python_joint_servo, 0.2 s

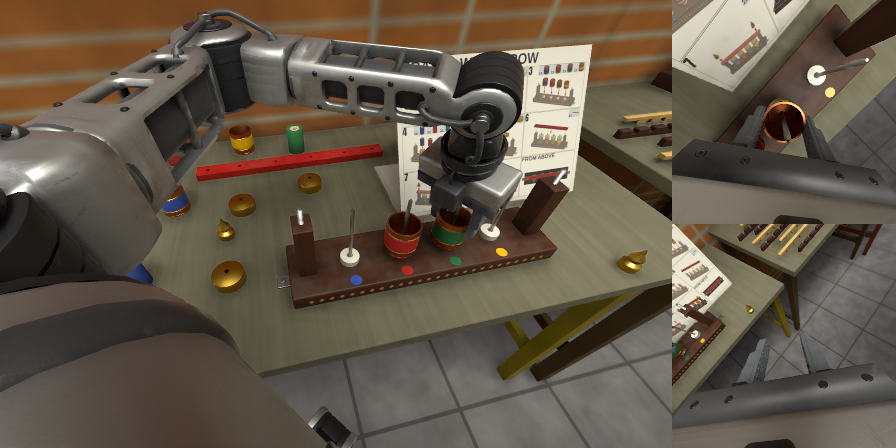R joints 89 93 -61 130 -95 72 32, 413 -339 1017, 70 10 -71, 15 -99 0, 43. L joints 90 36 -90 108 -103 83 64, 464 102 848, 25 -4 -97, -16 -99 0, 51. Torso joints 295. Base. Head 38 47. Camera 103 50 1168, 54 43 -73, 62 -78 0
right.servo_j([1.550, 1.622, -1.073, 2.272, -1.656, 1.251, 0.553])
right.gripper.move(0.043)
left.servo_j([1.571, 0.621, -1.567, 1.880, -1.802, 1.453, 1.112])
left.gripper.move(0.051)
torso.move(0.295)
base.move(0.000, 0.000, 0.000)
head.move(0.668, 0.812)

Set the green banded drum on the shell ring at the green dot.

left.gripper.move(0.065)
